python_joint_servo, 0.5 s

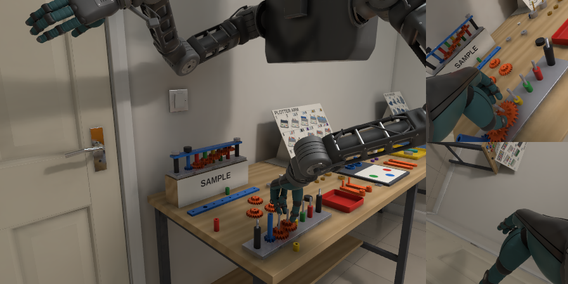R joints 63 11 -46 79 0 -80 -29, 744 -135 534, 53 -72 -44, 75 64 -15, 96, tips 15 -12 123, 21 106 124, 4 106 125, -13 107 122. L joints 14 46 -59 102 75 -56 -76, 286 128 63, 0 0 -100, 32 95 0, 32, tips 15 -23 124, 24 -70 126, 6 -70 125, -10 -40 65. Torso joints 634. Base. Camera 923 579 451, -62 -75 -23, -77 64 -2
right.servo_j([1.102, 0.185, -0.796, 1.384, -0.005, -1.390, -0.512])
right.gripper.move(0.096)
right.move_thumb(0.015, -0.012, 0.123)
right.move_index(0.021, 0.106, 0.124)
right.move_middle(0.004, 0.106, 0.125)
right.move_ring(-0.013, 0.107, 0.122)
left.servo_j([0.241, 0.802, -1.028, 1.783, 1.305, -0.975, -1.323])
left.gripper.move(0.032)
left.move_thumb(0.015, -0.023, 0.124)
left.move_index(0.024, -0.070, 0.126)
left.move_middle(0.006, -0.070, 0.125)
left.move_ring(-0.010, -0.040, 0.065)
torso.move(0.634)
base.move(0.000, 0.000, 0.000)

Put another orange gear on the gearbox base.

right.servo_j([1.102, 0.186, -0.796, 1.385, -0.004, -1.390, -0.513])
left.servo_j([0.266, 0.786, -1.068, 1.942, 1.211, -1.059, -1.196])
left.move_thumb(0.014, -0.023, 0.124)
left.move_index(0.024, -0.071, 0.126)
left.move_middle(0.006, -0.071, 0.125)
left.move_ring(-0.010, -0.040, 0.066)
